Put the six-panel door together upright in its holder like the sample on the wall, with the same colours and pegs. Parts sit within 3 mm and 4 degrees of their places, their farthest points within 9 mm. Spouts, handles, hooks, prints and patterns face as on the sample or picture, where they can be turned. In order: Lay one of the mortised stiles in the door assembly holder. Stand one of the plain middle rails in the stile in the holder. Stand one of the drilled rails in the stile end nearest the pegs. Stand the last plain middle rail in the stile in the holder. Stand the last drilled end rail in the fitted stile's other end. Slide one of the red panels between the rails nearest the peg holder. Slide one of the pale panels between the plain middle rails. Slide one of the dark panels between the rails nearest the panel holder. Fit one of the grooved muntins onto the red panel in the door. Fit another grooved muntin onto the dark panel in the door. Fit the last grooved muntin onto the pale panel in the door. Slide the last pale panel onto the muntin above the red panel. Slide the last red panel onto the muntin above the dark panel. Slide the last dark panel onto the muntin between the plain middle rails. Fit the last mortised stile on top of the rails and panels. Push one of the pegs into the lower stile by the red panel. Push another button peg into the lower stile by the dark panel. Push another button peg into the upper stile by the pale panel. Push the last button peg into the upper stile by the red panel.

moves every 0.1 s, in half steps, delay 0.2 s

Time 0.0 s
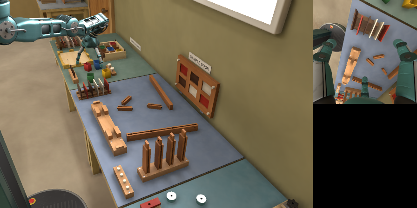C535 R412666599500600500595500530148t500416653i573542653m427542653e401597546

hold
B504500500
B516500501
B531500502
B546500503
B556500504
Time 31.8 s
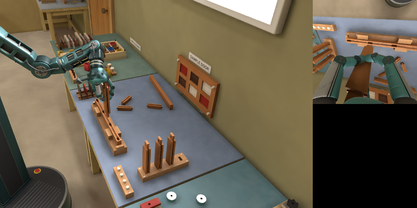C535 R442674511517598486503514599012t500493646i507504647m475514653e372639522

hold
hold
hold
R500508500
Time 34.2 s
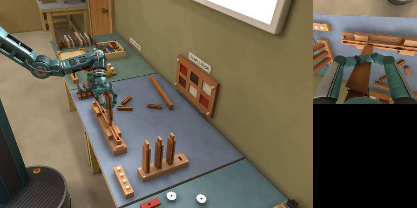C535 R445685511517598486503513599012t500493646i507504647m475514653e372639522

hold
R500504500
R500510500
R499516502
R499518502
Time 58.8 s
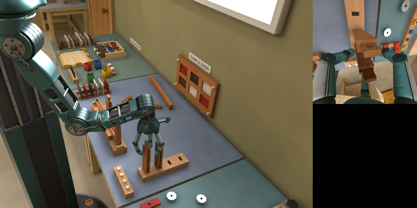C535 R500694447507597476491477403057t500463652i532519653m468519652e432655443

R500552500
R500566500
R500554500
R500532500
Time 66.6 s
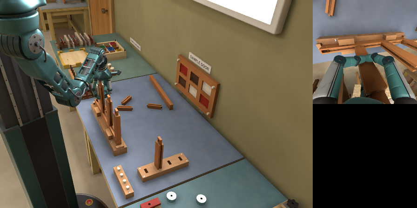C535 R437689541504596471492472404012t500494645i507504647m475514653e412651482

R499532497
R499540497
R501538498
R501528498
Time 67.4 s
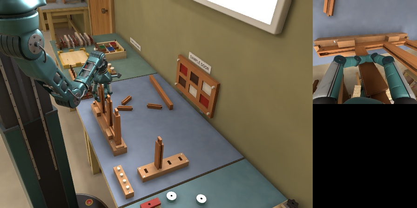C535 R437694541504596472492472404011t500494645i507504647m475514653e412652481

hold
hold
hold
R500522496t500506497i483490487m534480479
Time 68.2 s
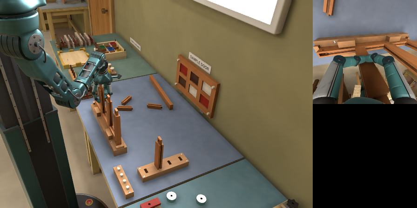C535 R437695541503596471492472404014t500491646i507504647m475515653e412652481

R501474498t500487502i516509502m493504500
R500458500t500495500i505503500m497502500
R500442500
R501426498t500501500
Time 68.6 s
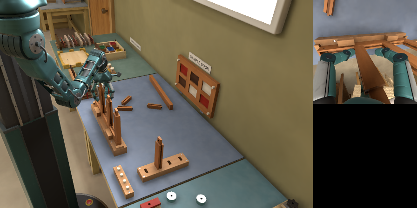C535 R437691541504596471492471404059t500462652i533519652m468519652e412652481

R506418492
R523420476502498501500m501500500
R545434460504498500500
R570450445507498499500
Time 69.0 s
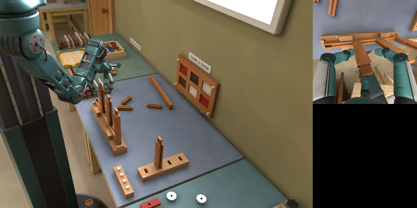C535 R438676540505596472492472404058t500463652i533519652m467519652e413650485

R587462438508500497500
R598478435508500497500
R598490433508500497500
R597500428507498499500
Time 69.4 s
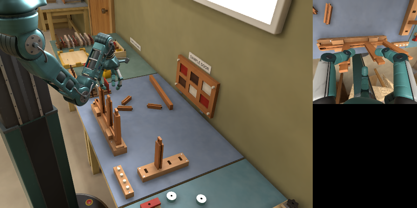C535 R452666529506597477493478403057t500463652i533519652m468519652e421649483

R590508422507498499500
R584514417506500501500
R581518415505500503500
R580520412504498502500
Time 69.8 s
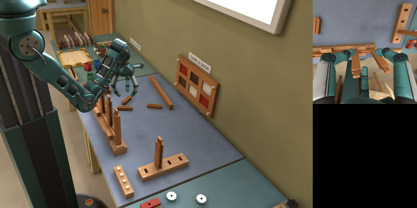C535 R472667513507598483494484402057t500463652i533519652m468519652e429650474

R576524411504498502500
R573526409504498504500
R571526408504498504500
R570528405504498504500
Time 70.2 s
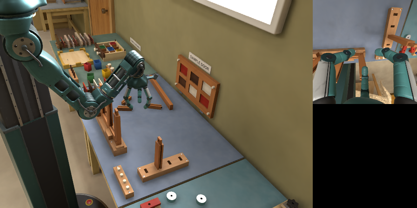C535 R487671495505599487495487401057t500463652i533519652m468519652e436651463

R566530403506500505500
R562534403506500505500
R557536403506500505500
R549542406506502505500
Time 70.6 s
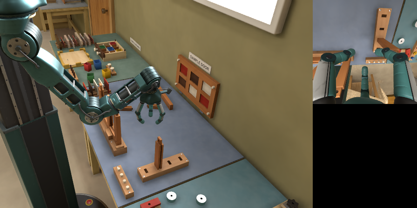C535 R501677476500600491496491400057t500463652i533519652m468519652e442649453

R541548413507504504500
R533550434505504503500
R525548459
R514536480501502498500
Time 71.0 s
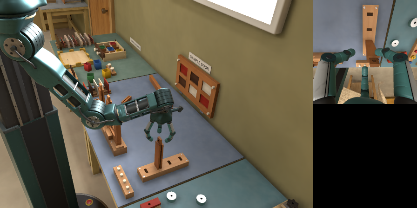C535 R511686457497600497495497400057t500463652i533519652m468519652e448646443

R504524496
R499512502
R499508502
hold
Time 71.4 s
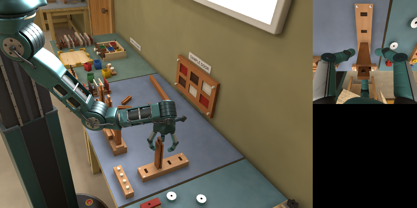C535 R513693453497600498493498400057t500463652i533519652m468519652e449645440

hold
hold
R499492502501500503500
R498490504
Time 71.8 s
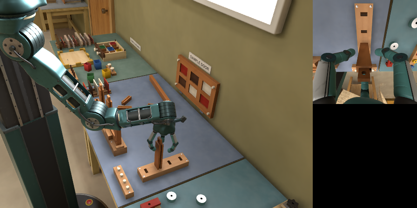C535 R513694454497600498493497400057t500463652i533519652m468519652e449646441

R501518503
R499552502
R498564499
R500554500
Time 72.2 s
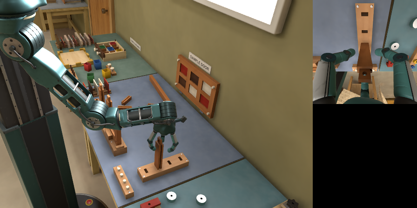C535 R513696454496600498493498400057t500463652i533519652m468519652e449645441

R500532500
R500512500
hold
hold
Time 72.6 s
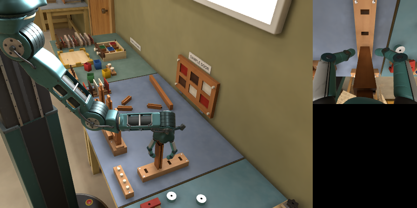C535 R513705454496600498493498400057t500463652i533519652m468519652e449646441

Rt500503500i498499500m502499500
Rt500505500i496498500m504498500
Rt500505500
Rt500505500i496498500m504498500
Rt500505500i496498500m504498500
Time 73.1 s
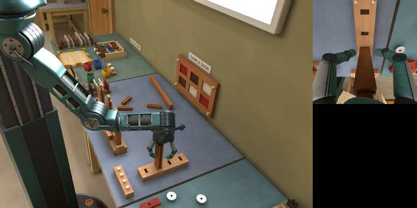C535 R513705454496600498493498400052t500467652i530518652m470517652e448646441

Rt500505500m504498500
Rt500505500i497498500m504498500
Rt500505500i497498500m504498500
Rt500505500i497498500m504498500
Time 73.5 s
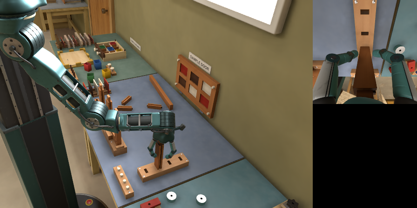C535 R513705454496600498493498400042t500473652i526515652m474515652e448646441

Rt500505500i497498500m504498500
Rt500505500i497498500m504498500
Rt500501500i497498500m500500501
Rt500499500i497498501m499500500
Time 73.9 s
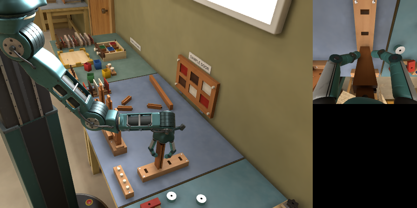C535 R513705454496600498493498400033t500478653i523513652m478513653e448646441

Ri497498501
Ri496498500
Ri495497500
Ri495497500
Rt500505498i494496497m507496497
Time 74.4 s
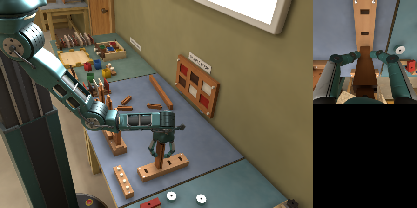C535 R513705454496600498493498400031t500478653i519511653m477513653e448646441

Rt500516493i482490489m520488490
Rt500525487i472484479m531482481
R500498500t500524486i471483477m534480477
R500484500t500518489i475485480
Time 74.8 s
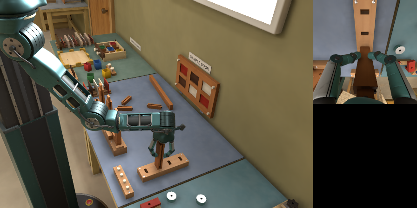C535 R513705454496600498493498400023t500482651i514508651m478513652e448646441

R500468500t500513492i478487482
R502454501
R500448500
R500462500
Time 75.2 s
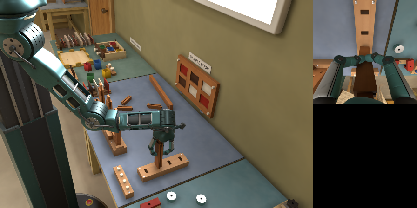C535 R513702454496600498493498400013t500493646i508504648m475514653e448646441

hold
R500498500
hold
R501498503
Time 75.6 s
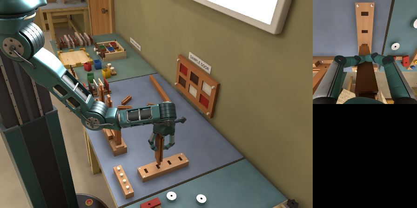C535 R513695454496600498493498400012t500493646i507504648m475514653e449645441

R502492510
R503482521
R507464539497500501500
R512448557496500503500
R514430574496500503500
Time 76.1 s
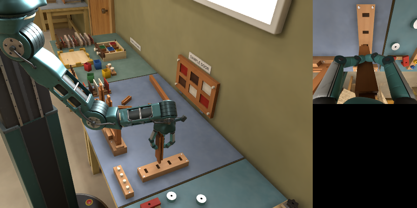C535 R513693456496600498493498400012t500493646i507504648m475514653e450645442

R514424583496500503500
R513428581496500500500
R511438568
R507454548497500501500
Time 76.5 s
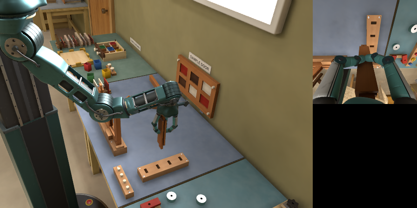C535 R516680470494600495493495400012t500493646i507504648m475514653e455640449

R505470530
R503486513
R501496503
hold
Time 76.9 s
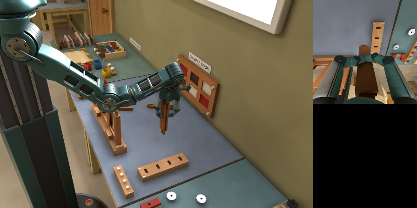C535 R518670481494600493494492400012t500493646i507504648m475514653e460635455

hold
B498500500
B492500500
B482500501
B472500502
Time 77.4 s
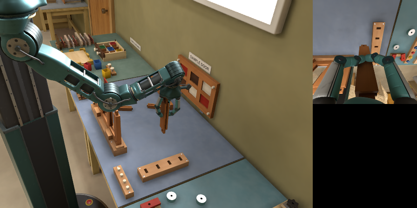C535 R518670481494600493494493400012t500493646i507504648m475514653e460634456

B462500502
B454500502
B447500503
B440500503
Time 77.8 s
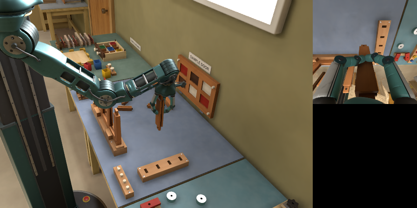C535 R511670488493600493494493400012t500493646i507504648m475514653e453634463

B435500503
B431500503
B428500504
B426499504
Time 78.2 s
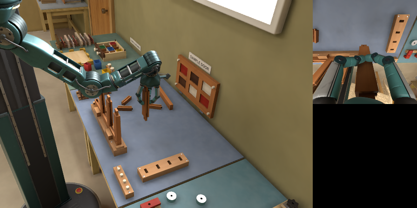C535 R494670506494600493495493400012t500493646i507504648m475514653e436634481

B426499504
B428500503
B431500502
B434500503
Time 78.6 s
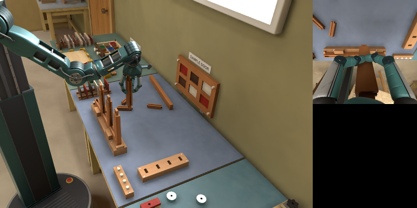C535 R472670530494600493496493400012t500493646i507504648m475514653e415634503

B439500504
B446500502
B454500502
B462500502
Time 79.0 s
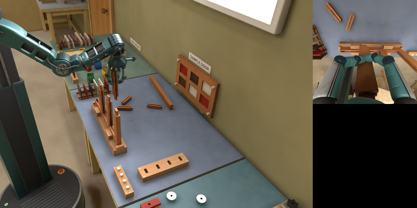C535 R452670550494600493497493400012t500493646i507504648m475514653e395634522

B471500502
B480500501
B490500501
hold
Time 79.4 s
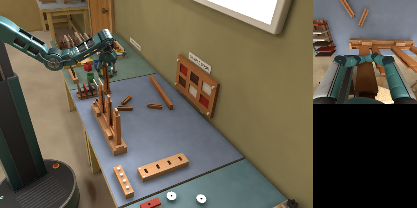C535 R440670562494600493497492400012t500493646i507504648m475514653e383634534

hold
hold
hold
hold
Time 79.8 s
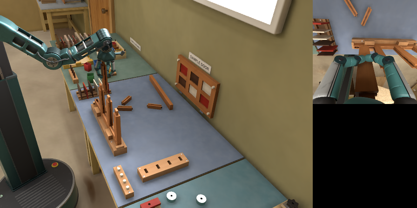C535 R438670564494600493497493400012t500493646i507504648m475514653e381634536

R488502505
R480508508
R465518512
R454522515499502502500
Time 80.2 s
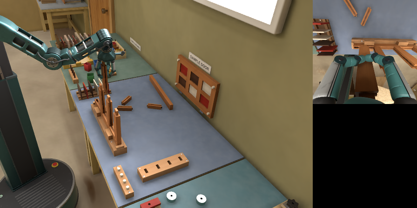C535 R438670564494600493497493400012t500493646i507504648m475514653e381635536

R443532521
R442538522
R455540518
R475534510500502500500
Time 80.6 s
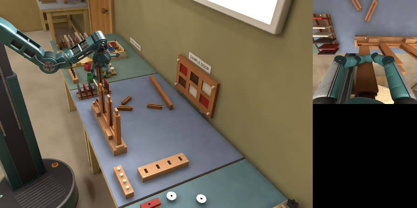C535 R429675567493600493496492400012t500493646i507504648m475514653e374641537

R492524503
R498516499
R501508498
R500506500
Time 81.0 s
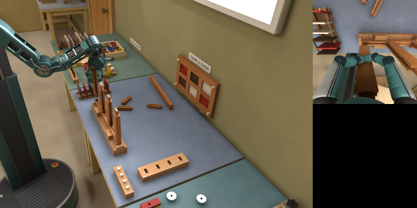C535 R423682570493599492496492400012t500493646i507504648m475514653e367646537

hold
hold
hold
R502504496
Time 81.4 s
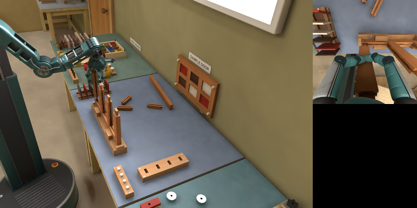C535 R423683570493599492496492400012t500493646i507504648m475514653e367646537

R503508495
R503510495
R502508496
R500510496
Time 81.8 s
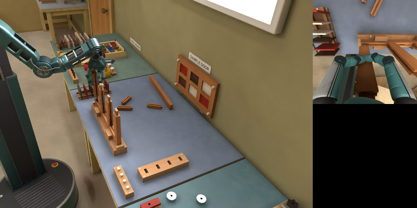C535 R423685569493599492496492400012t500493646i507504648m475514653e367646536

R499512497
R501514498
R500516500
R500518500
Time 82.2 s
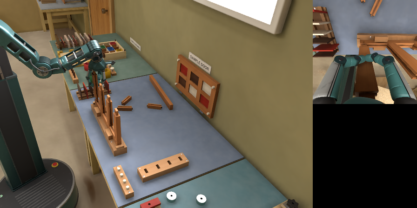C535 R424687568493599492496492400012t500493646i507504648m475514653e366647536

R498524499
R498524499
hold
hold
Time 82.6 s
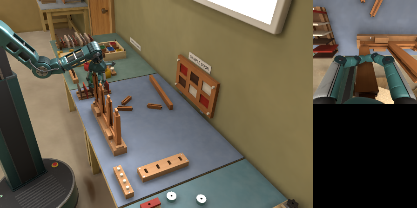C535 R424689568494600493496492400012t500494646i507504647m475514653e366647536

hold
hold
R498522499
R498532499
R498540499
